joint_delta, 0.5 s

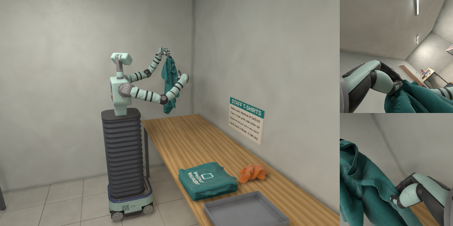R joints 64 27 -11 69 131 -89 58, 531 -34 596, -53 81 -24, 83 55 5, 0, tips 13 35 102, 16 47 105, 3 46 105. L joints 87 39 -10 68 142 -87 -2, 478 72 805, 7 -78 -62, -5 62 -78, 0, tips 14 -38 102, 18 -43 104, 3 -47 104. Torso joints 425. Base. Camera -184 -2130 960, 28 91 -31, 95 -30 -1

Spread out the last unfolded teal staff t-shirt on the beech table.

R529605500584434495533500t502515493i501486494m500495498 L422571489623395571556500t502486494i499509496m500505497 B500500500
